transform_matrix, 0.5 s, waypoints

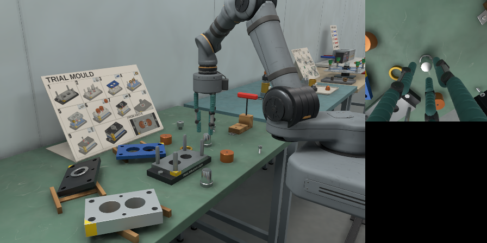R 511 -23 67, -1 1 -100, 1 -100 -1, 42. Base. Camera -61 819 411, 60 -74 -30, -78 -63 -1
matrix: 1.000 0.010 -0.011 0.511 0.010 -1.000 0.005 -0.023 -0.011 -0.005 -1.000 0.067; gripper: 0.042
base: 0.000 0.000 0.000

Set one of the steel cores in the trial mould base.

matrix: 1.000 0.010 -0.010 0.512 0.011 -1.000 0.005 -0.023 -0.010 -0.005 -1.000 0.029
